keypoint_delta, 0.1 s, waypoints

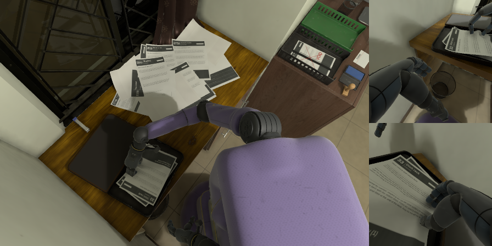R -160 1090 244, 0 100 -1, -52 -1 -85, 32, tips 17 16 106, 26 64 106, 7 64 106. L 55 1103 8, 8 81 59, 94 -25 23, 83, tips 17 11 104, 26 -92 107, 7 -92 107. Camera 1124, 5 92 40, 100 -6 0

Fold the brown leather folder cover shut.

R500480500498500496502500504t500500500i500501500m500500500 L500500501500500499500500500
